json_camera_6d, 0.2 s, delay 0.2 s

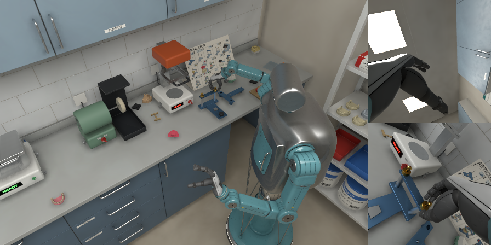R 213 -232 1964, 5 71 70, -85 -34 40, 30, tips 15 24 125, 24 69 126, 7 70 126. L 37 226 1193, -98 -12 -15, -19 77 60, 96, tips 15 12 123, 21 -106 124, 4 -106 125. Base. Camera 2232, -3 -72 -70
{"right": {"position": [0.213, -0.232, 1.964], "rotation": [-0.527, 0.615, -0.587, -0.849, -0.342, 0.404], "gripper": 0.030, "thumb": [0.015, 0.024, 0.125], "index": [0.024, 0.069, 0.126], "middle": [0.007, 0.070, 0.126]}, "left": {"position": [0.037, 0.226, 1.193], "rotation": [-0.044, -0.620, 0.783, -0.188, 0.775, 0.603], "gripper": 0.096, "thumb": [0.015, 0.012, 0.123], "index": [0.021, -0.106, 0.124], "middle": [0.004, -0.106, 0.125]}, "base": [0.000, 0.000, 0.000]}

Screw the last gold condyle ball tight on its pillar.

{"right": {"position": [0.213, -0.233, 1.964], "rotation": [0.312, 0.656, -0.687, -0.949, 0.248, -0.195], "gripper": 0.030, "thumb": [0.015, 0.024, 0.125], "index": [0.024, 0.070, 0.126], "middle": [0.007, 0.070, 0.126]}, "left": {"position": [0.037, 0.226, 1.193], "rotation": [-0.045, -0.620, 0.783, -0.187, 0.775, 0.603], "gripper": 0.096, "thumb": [0.015, 0.012, 0.123], "index": [0.021, -0.106, 0.124], "middle": [0.004, -0.106, 0.125]}, "base": [0.000, 0.000, 0.000]}
